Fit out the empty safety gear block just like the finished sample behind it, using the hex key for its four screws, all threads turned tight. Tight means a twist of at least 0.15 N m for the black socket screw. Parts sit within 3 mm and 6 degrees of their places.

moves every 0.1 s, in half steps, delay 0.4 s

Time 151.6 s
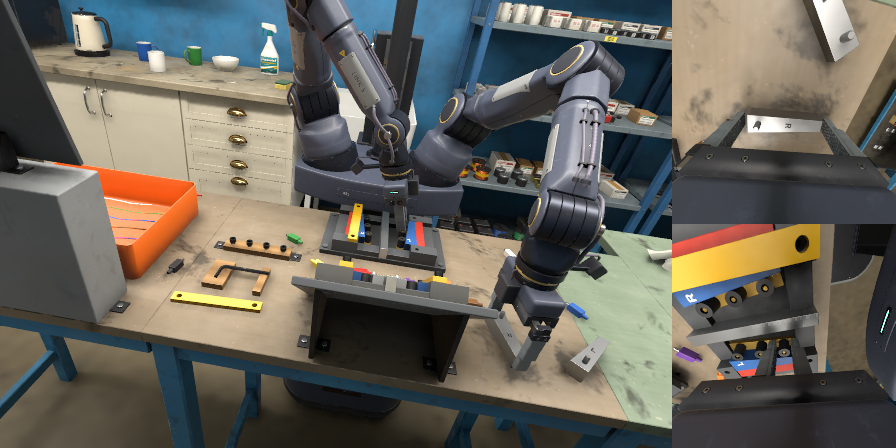C531 R549612442527596493525500597020e486496461 L582615365500600500498500400107e609519429

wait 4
R500490502 L500488502
R500476502 L498476502
R498458502 L498454502
R492444498500498500513 L498436504
R474446486500498502500 L498430512
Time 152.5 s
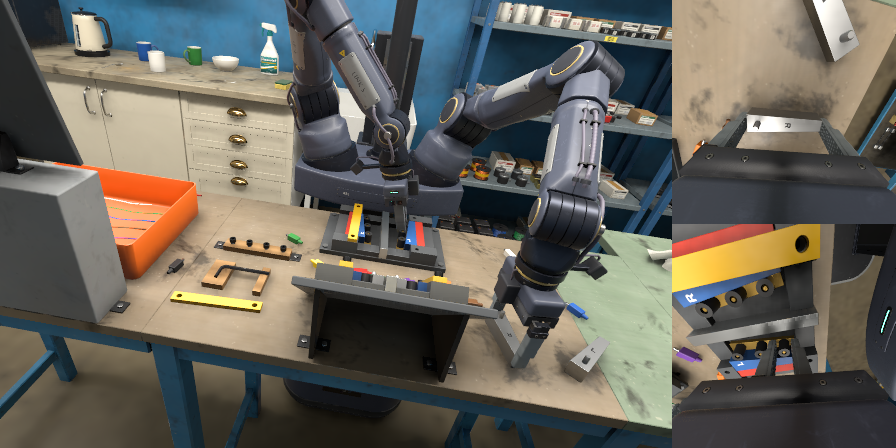C531 R549612442527596493525500597020e486496461 L582615365500600500498500400100e609519429

R452458468500498504500 L500434526
R426478450502496506500 L498454556500502500500
R406492435502494508500 L495472584500504500500
R396498429502494508500 L473488600500504500500
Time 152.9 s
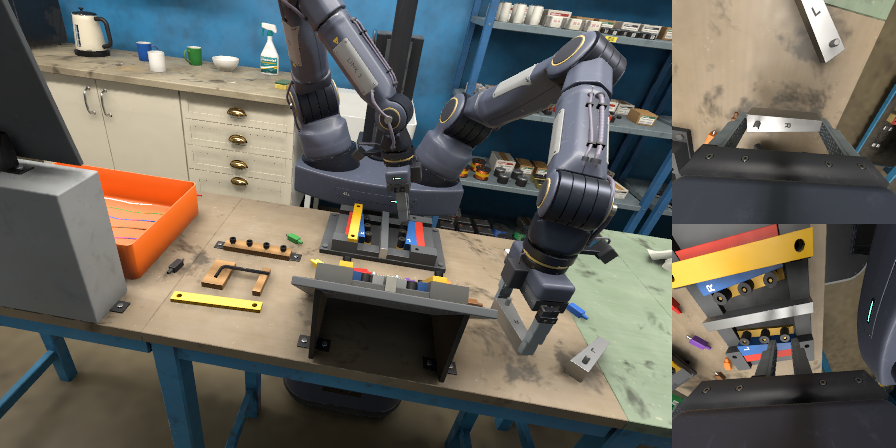C531 R548603441527596493524500597020e480493465 L583606366500600500498500400100e609516432

R394500427502494510500 L451492602500504500500
R394500427502494510500 L429494600502504498500
R394500427500496510500 L419494597502506500500
R393502427500496510500 L415496595500506500500
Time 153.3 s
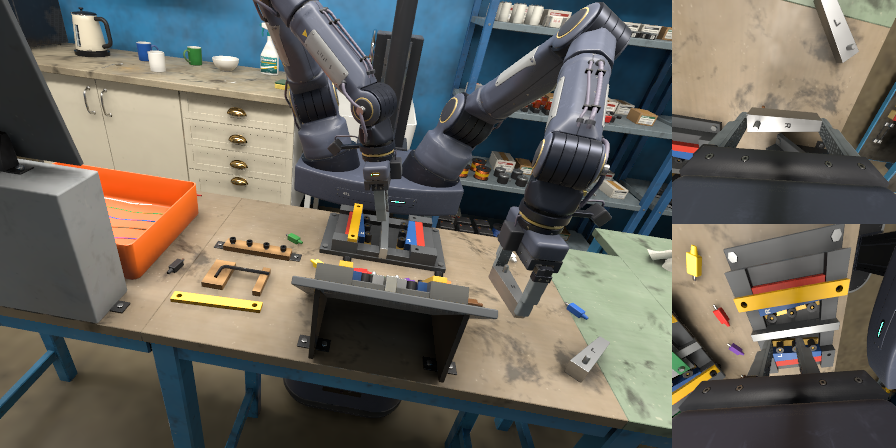C531 R532599429522597495521500598033e468494468 L582598379500600500496500400100e612506441

R395500427500494510500e468534482 L415496595500504500500
R393500425500494510500 L413494595502504500500
R396500427500494510500 L415494593502504500500
R398500429500494510500 L417494593500506500500
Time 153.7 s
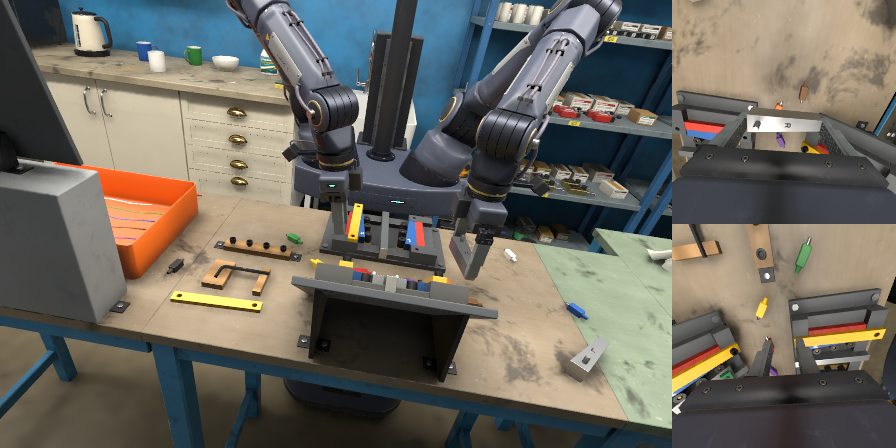C531 R509599413516599497517500599033e458499467 L567598400500600500493500400100e609497449

R398498427500496510500 L419496593
R400500429500496510500 L429500578500504500500
R404502431500494510500 L444508562
R422512445500496510500 L466516538
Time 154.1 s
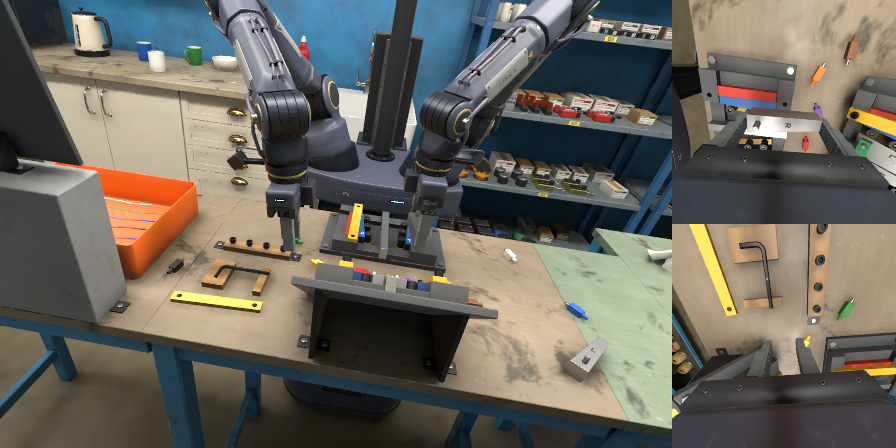C531 R486599396509600499512500599033e452506463 L548598420500600500490500401100e602492453

R444522460500498508500 L486520518502502502500
R472528478498498504500 L498516506
R490530492 L502510502500500500500
R500522500
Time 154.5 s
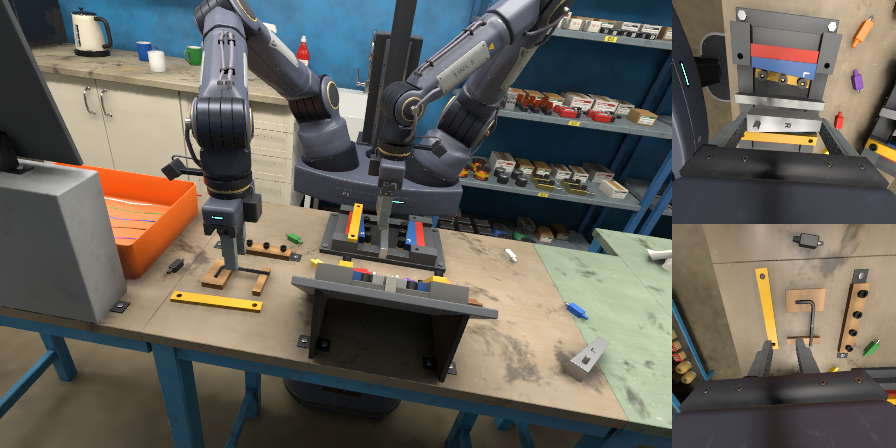C531 R464600381503600500508500600033e450516456 L534599435501600499487499401100e592491454

R502512502
R502504502
hold
hold
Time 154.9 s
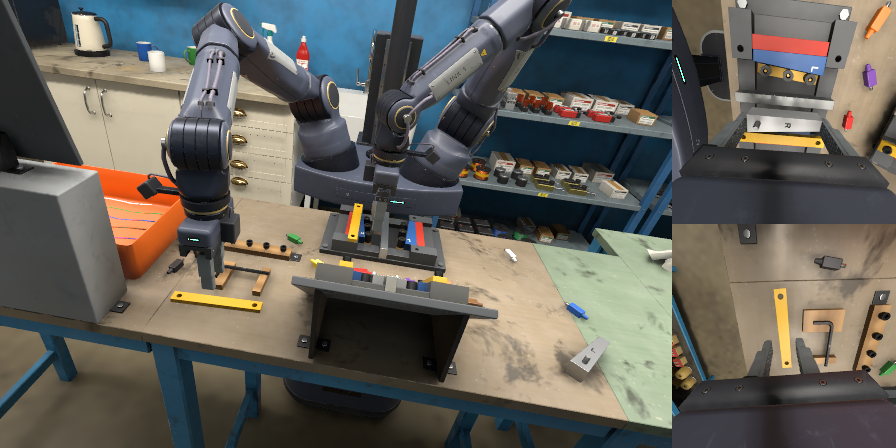C531 R458606377501600500507500600033e450522451 L533603436500600500487500401100e589492452

hold
hold
R502498502
hold
R504498502 L504498502
hold
L504496500
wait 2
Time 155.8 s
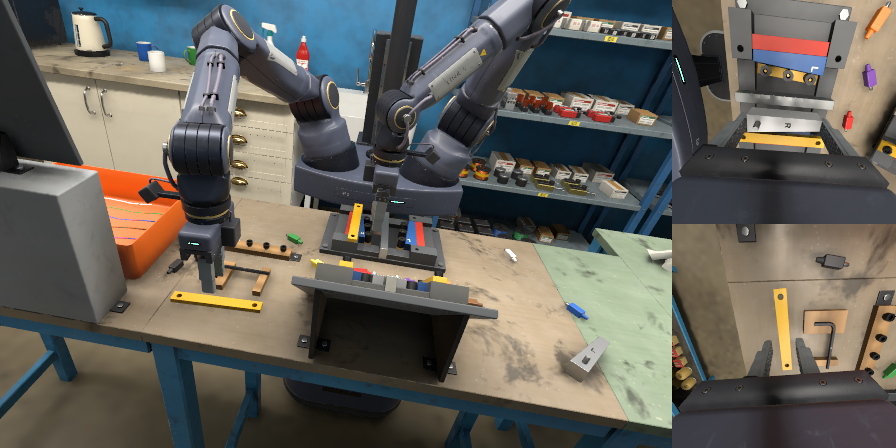C531 R458607377500600500507500600033e449523451 L533603436500600500486500401100e589492452

hold
hold
hold
L502498504
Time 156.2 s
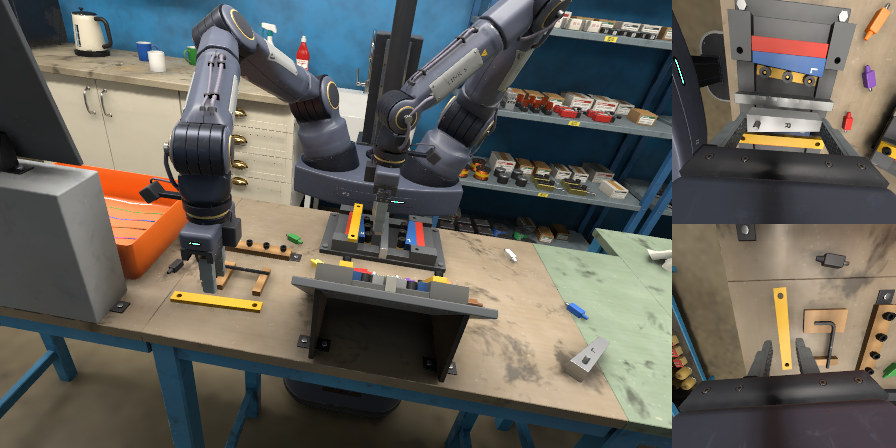C531 R459607377500600500507500600033e450523451 L533603436500600500486500401100e589492452

L502504504
L502508504
L500508502
L500504502
L500500502
L498500504
L500502504
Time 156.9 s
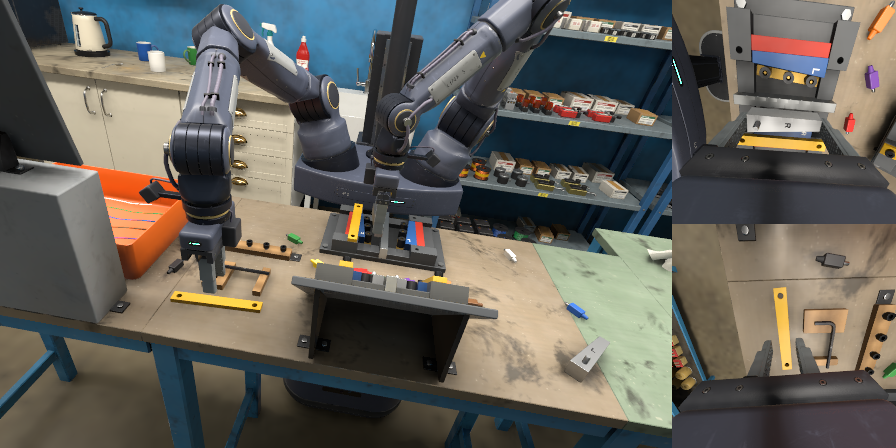C531 R459607377500600500507500600033e450523451 L533605436500600500486500401100e588492452

L500506502
L502508502
L502506502
L502506502
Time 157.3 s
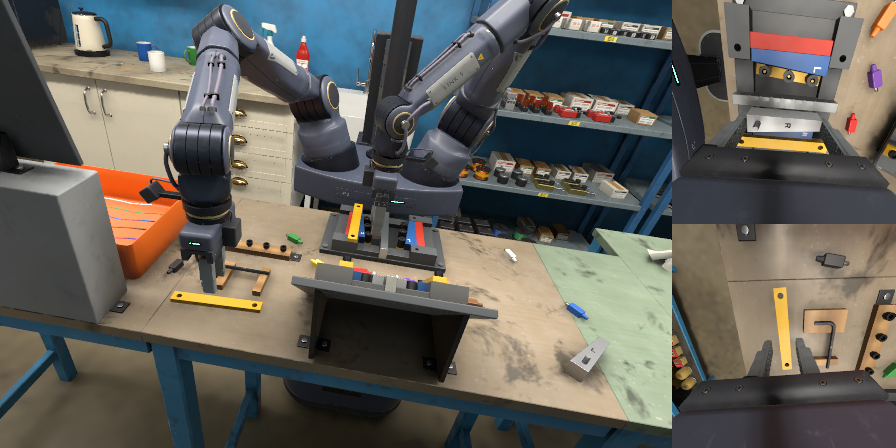C531 R459607377500600500507500600033e450523451 L533606436500600500486500401100e587493451

L502506502
L500506502
L500506502
L502506502
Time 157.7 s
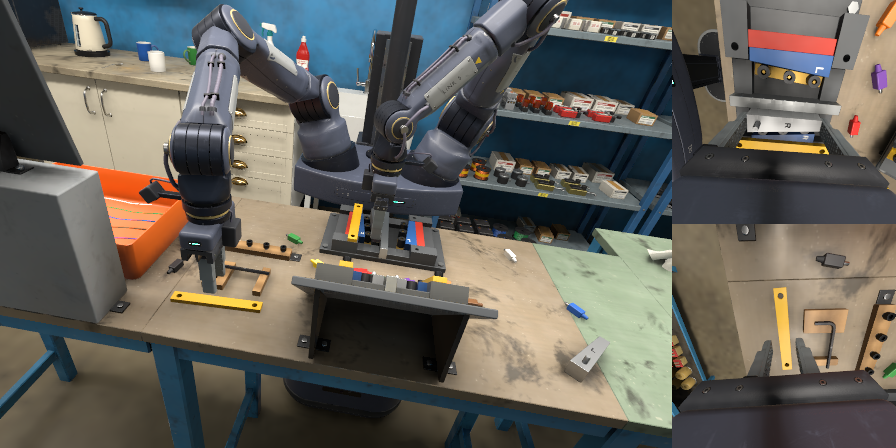C531 R459607377500600500507500600033e450523451 L533608436500600500487500401100e586494450

L502506502
L502508502
L502506502
hold
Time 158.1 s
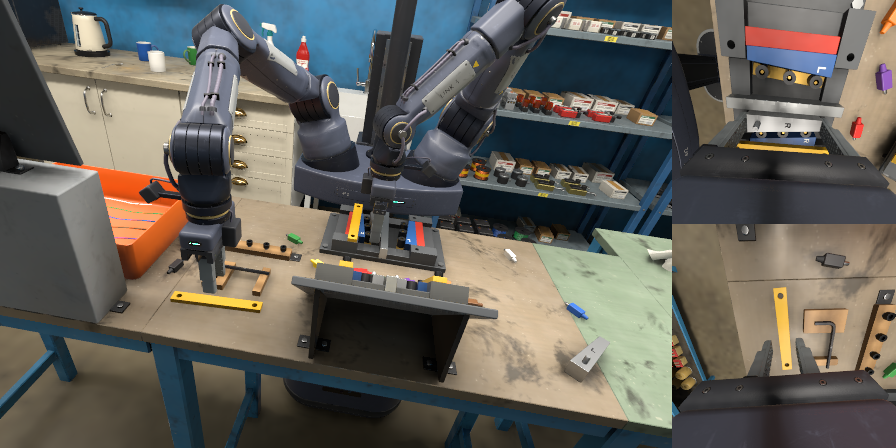C531 R459607377500600500507500600033e450523451 L533611436500600500486500401100e585495449

hold
L502496502
hold
hold
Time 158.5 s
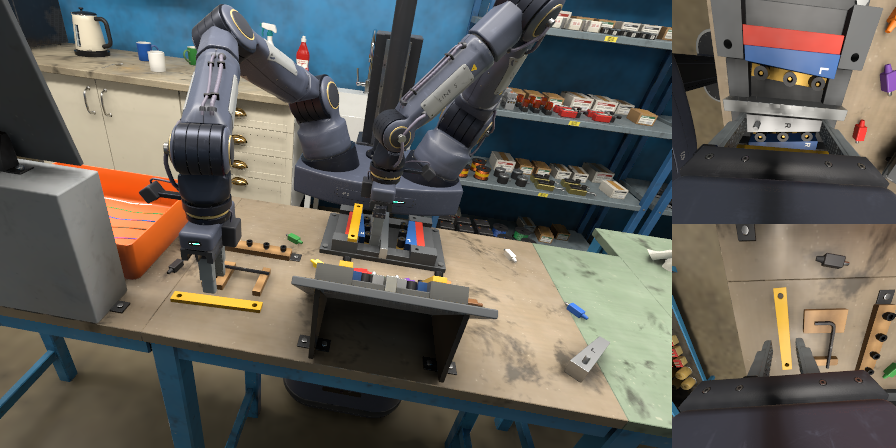C531 R459607377500600500507500600033e450523451 L533612436500600500486500401100e584495448

hold
R504512502 L500498502500500500510
R504526502 L500498502500500500508
R502538502
R502542502
R502536500 L502500502
R502526502
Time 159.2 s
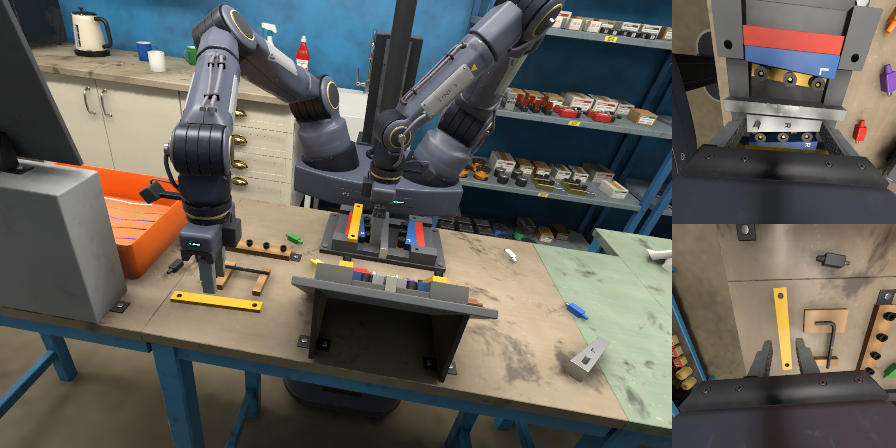C531 R459609377500600500507500600033e450524450 L533612436500600500486500401100e584495448

R502512502
hold
hold
R502496502500500500467
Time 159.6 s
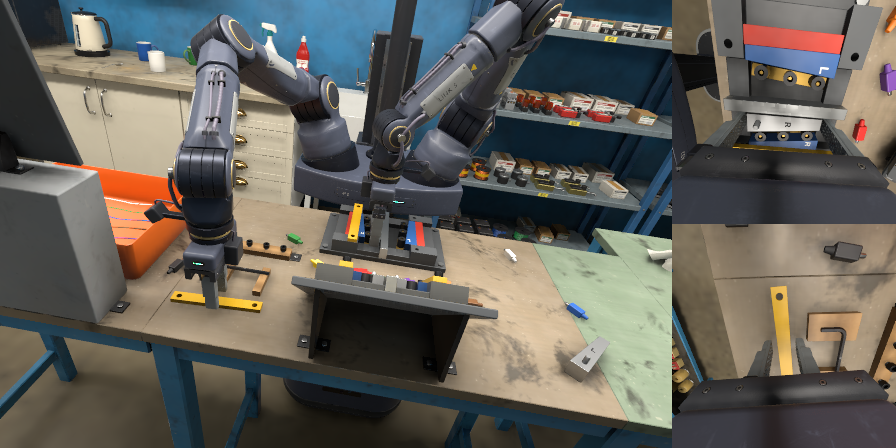C531 R459617377500600500507500600033e449527449 L533612436500600500486500401108e584495448

hold
hold
hold
hold
hold
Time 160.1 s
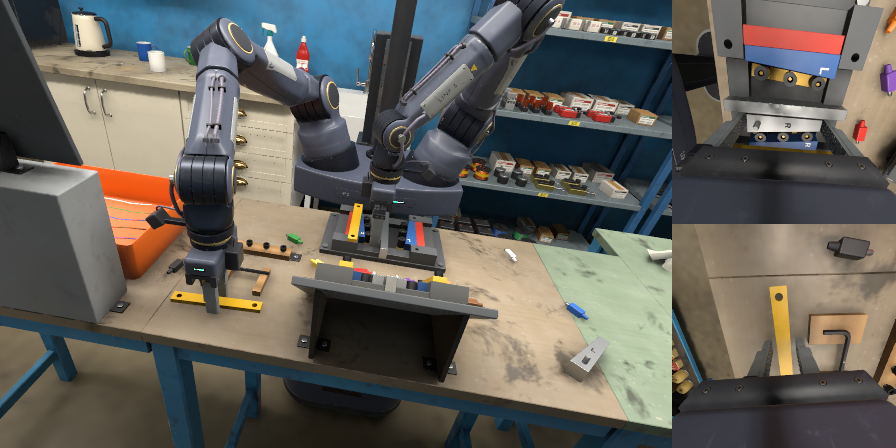C531 R459618377500600500507500600033e449528448 L533612436500600500486500401108e584495448

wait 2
R500488502 L502490502
R500474502 L502478502
R502450500 L502458500500498502500
R502432502 L508444496500494502500
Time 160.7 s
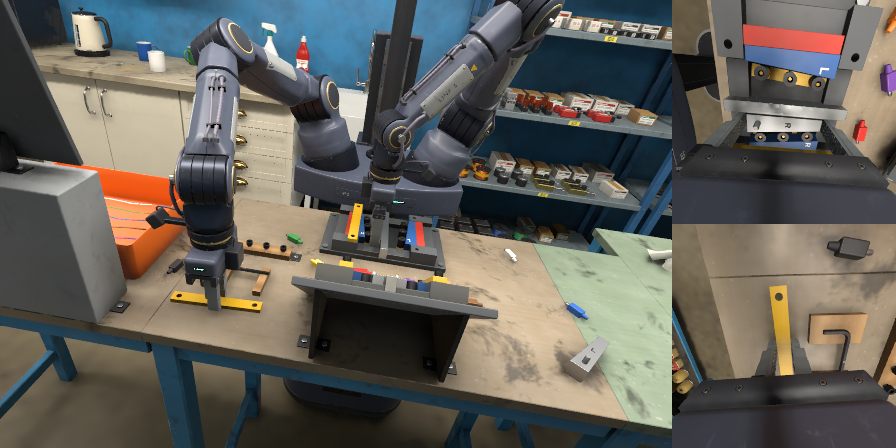C531 R459618377500600500507500600020e449528448 L533612436500600500486500401108e584495448

R502422502 L524446480500482500500
R504422504 L544460462500466500500
R518432514500508500500 L566480440500446500500
R538446528500518500500 L584494425500432500500
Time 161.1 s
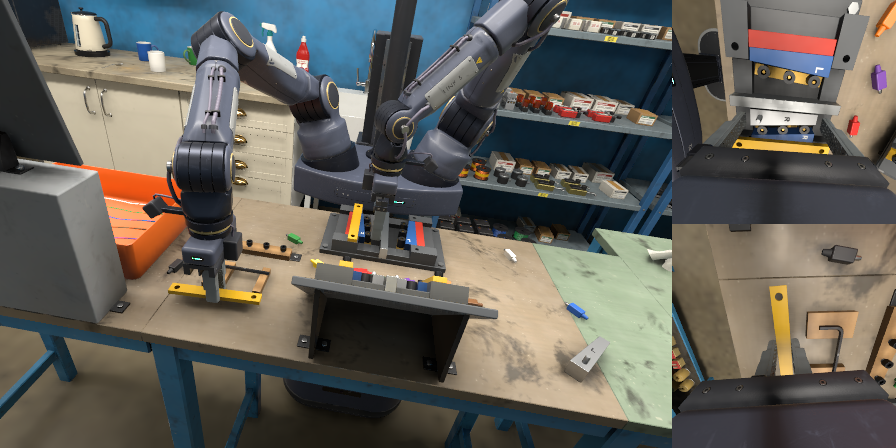C531 R459612377500600500507500600020e450526449 L533606436500600500487500401108e586494450

R564466552500530500500 L591498417500426500500
R586484571502542500500 L593498415500422498500
R599494581502548500500 L591500417500424498500
R607496583500552500500 L593500413498424498500
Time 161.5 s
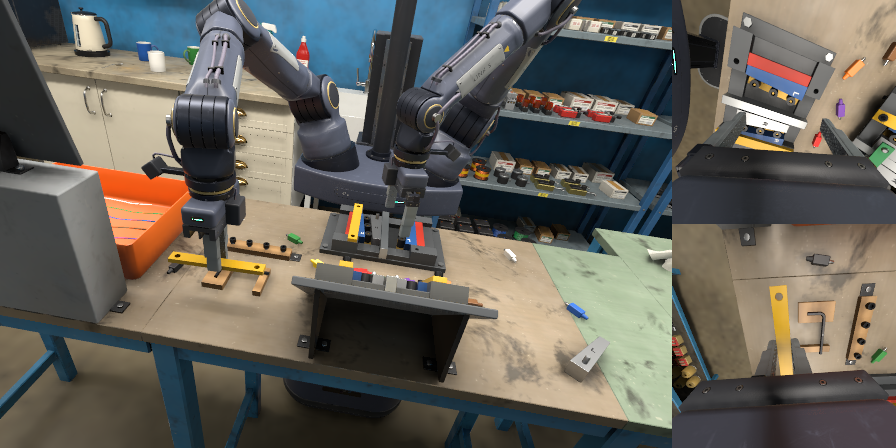C531 R463595379500600499514501599020e452515455 L546599423500600500525500403108e597490455

R609496585500552500500e532456530 L595500413498424500500
R607496587502552500500 L595498415498422500500
R603498585502552498500 L591498417500424500500
R605498585500552498500 L589498415500424498500
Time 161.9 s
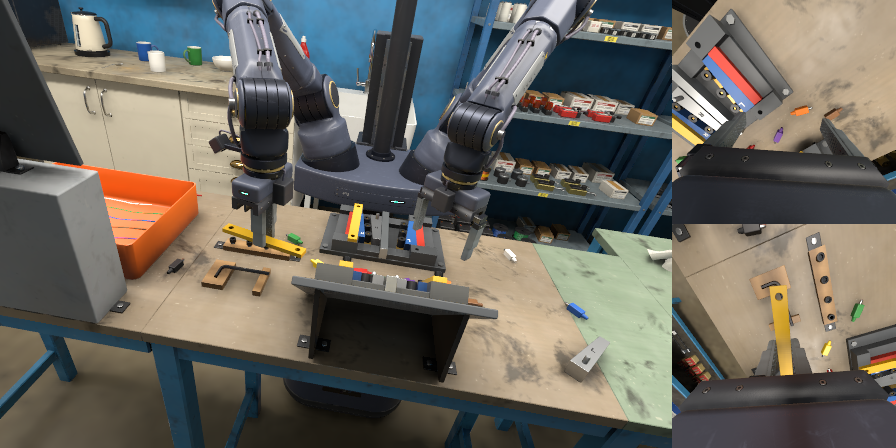C531 R480594393500600500541500591020e456506461 L563599407500600501569500427108e602491455

R607498585500552500500 L591500415500424498500
R605498585500552500500 L591500415498424500500
R605498587500552500500 L593500415498424500500
R605496583500552498500 L589500419498426498500
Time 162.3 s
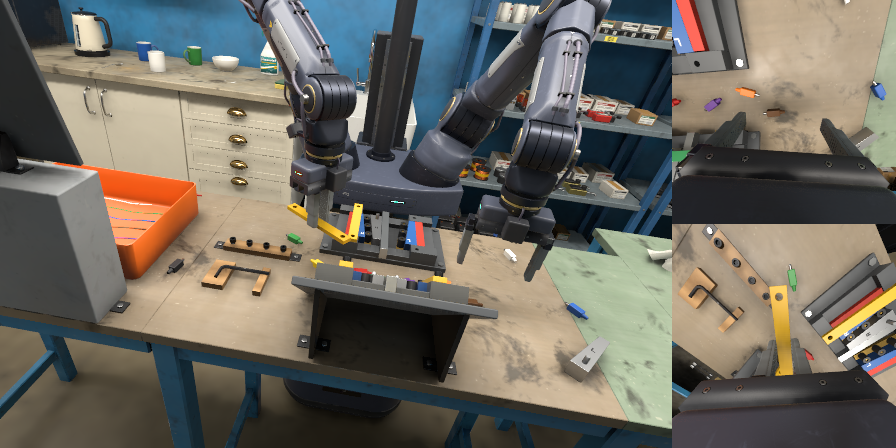C531 R506594413500600499576500565020e466494469 L586599386500600501599500484108e605497448

R602496571502552498500 L578502427498436498500
R602498553502550498500 L562508442498448500500
R602504517500550500500 L538518464500466500500
R592510483500544500500 L516522484500484500500
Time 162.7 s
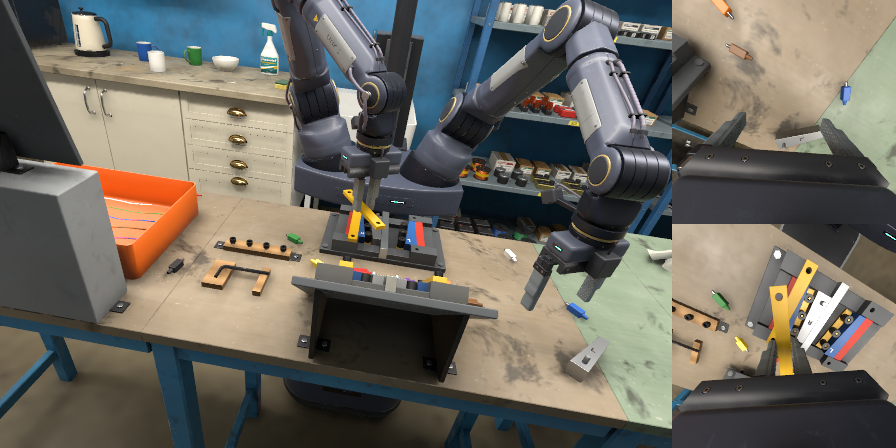C531 R525594429499600499593501536020e476490472 L603599370500600501594500534108e606503441

R566526472500532498500 L504518496
R540540478500520498500 L500512502
R516544488
R504538496
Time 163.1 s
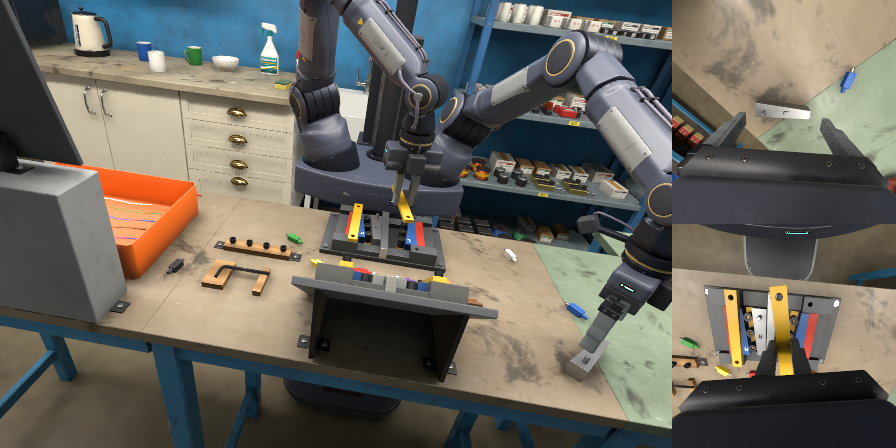C531 R550595436499600500600501496020e496490469 L615603359500600501577500563108e607516431

R498526502498500500500
R496514502
R498504502 L498498502
hold
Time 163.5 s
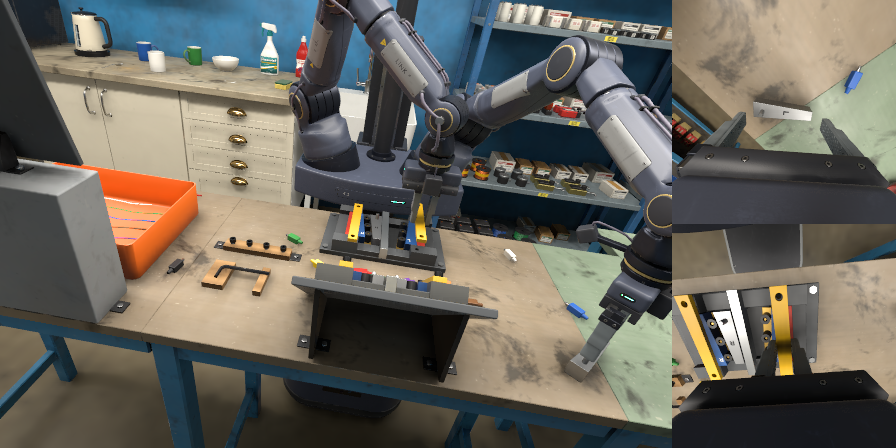C531 R556603433500600500599500487020e503494464 L615605359500600501577500564108e607516431

hold
hold
hold
hold
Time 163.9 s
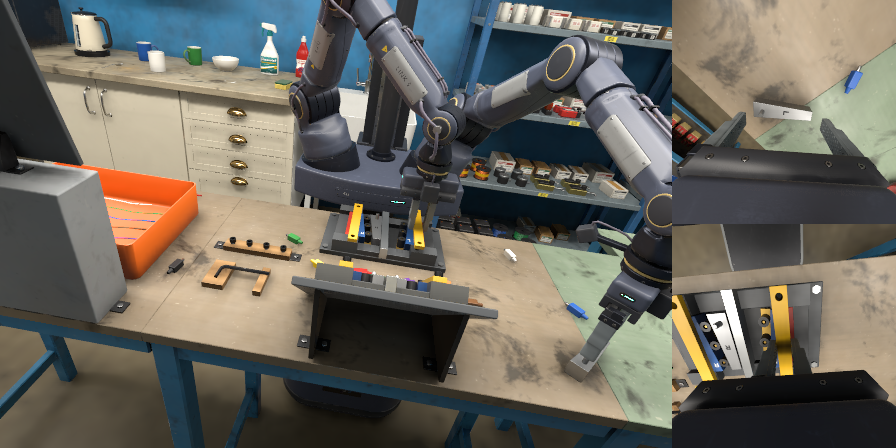C531 R555606433499600500599501487020e505496463 L615605359500600500577500563108e607516431

hold
hold
hold
R494498502 L496496502
L494496502
hold
L498498504
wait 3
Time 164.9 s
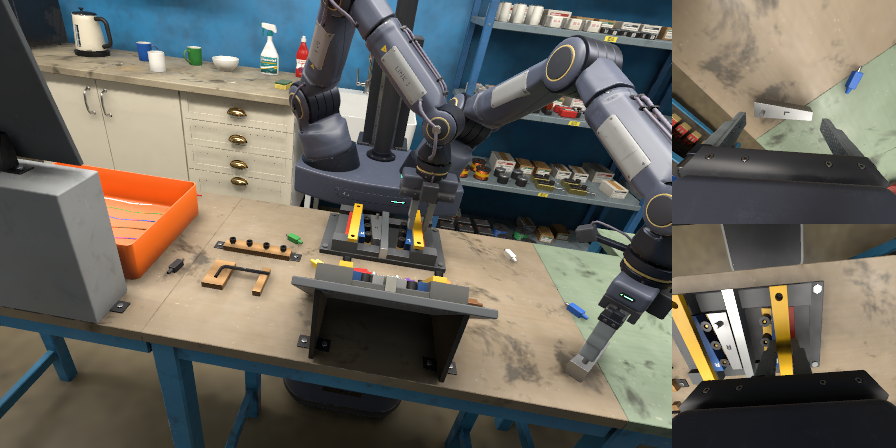C531 R555606432500600500599500487020e504496463 L615605358500600500577500563108e607516431

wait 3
R498500504500502498500
R498504504
R498506502
R498508502
R498508502
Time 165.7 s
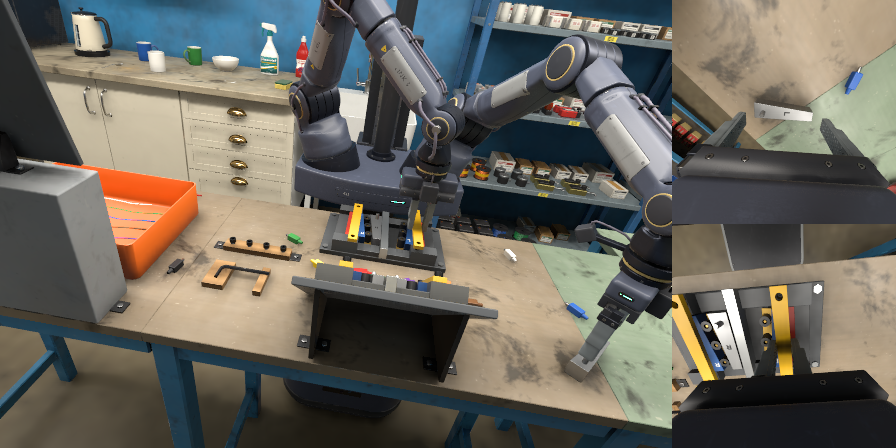C531 R555606432500600500599500487020e504496463 L615605359500600500577500563108e607516431

hold
R498500502
hold
hold
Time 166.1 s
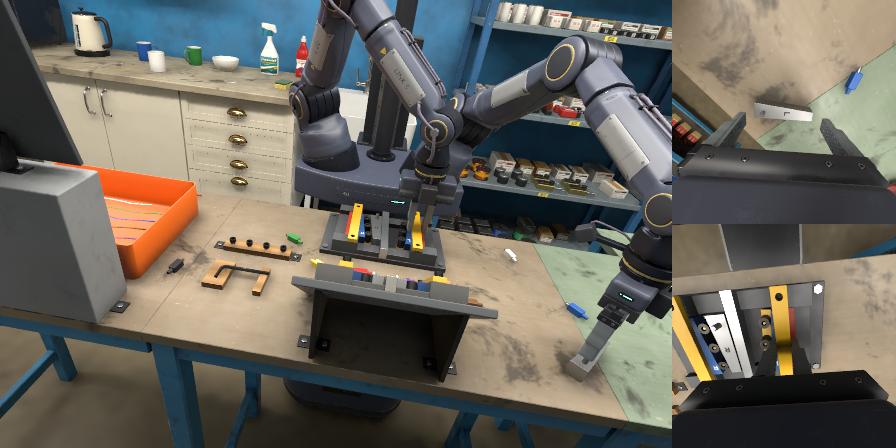C531 R555608433500600500599500486020e505496462 L615605359500600500577500563108e607516431

R498498502
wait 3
R498498502500500500510 L500502500498498498500
R498498502500500500507 L500508500498496498500
L498520500
L498528502
L498532502
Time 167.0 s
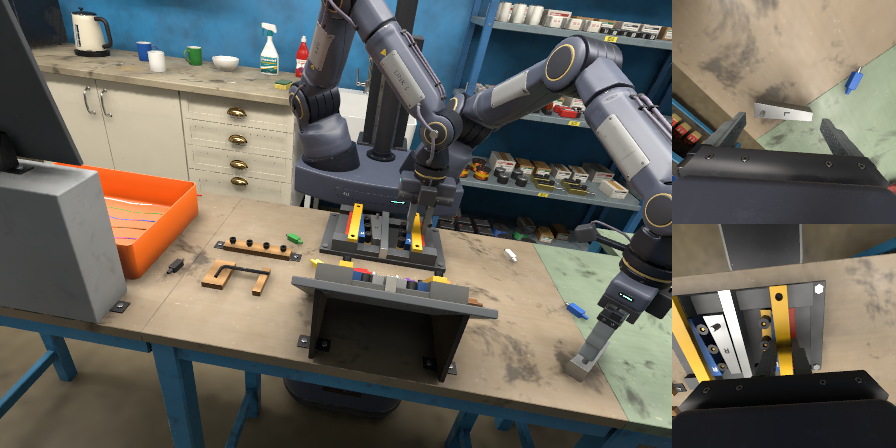C531 R555608433500600500599500486020e505496462 L615605358500600500577500564108e607516431

L498530502
L500524502
L500520504
hold
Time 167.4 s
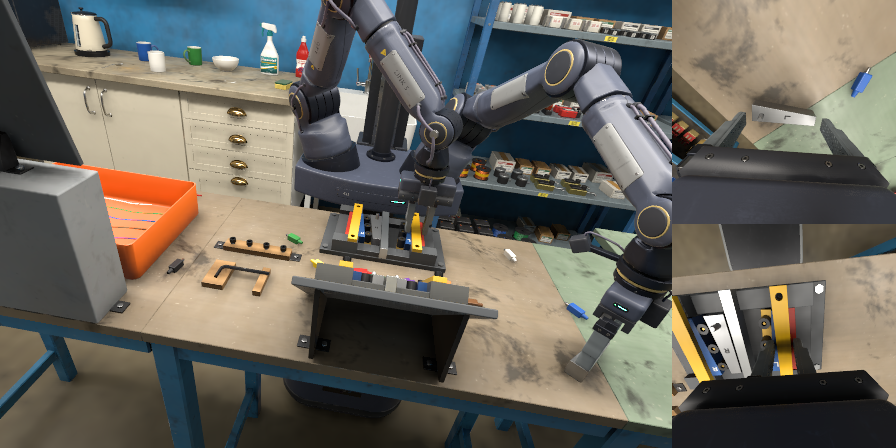C531 R555608433500600500599500486027e505496462 L615610358501600500576500565108e607518430

hold
hold
L498498502500500500460
L498498502500500500460
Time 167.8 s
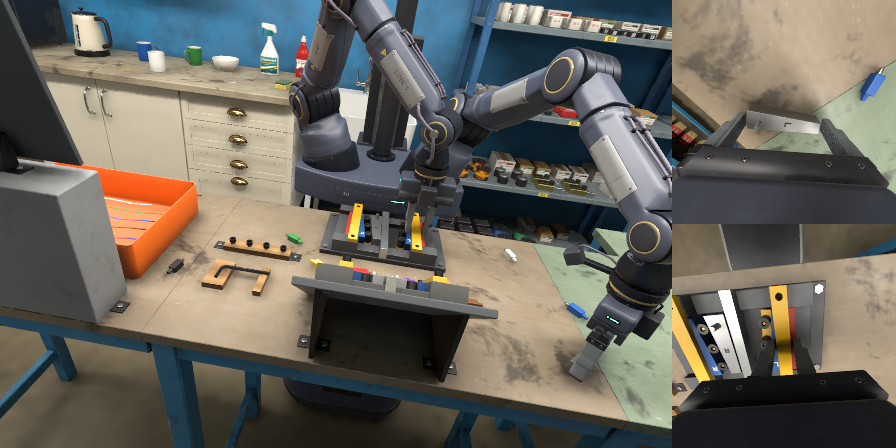C531 R555608433500600500599500486027e505496462 L615615358501600500576500565108e607521428

L498498502500500500460
hold
L498498502500500500460
L498498502500500500490
L498498502500500500490
L498498502500500500490
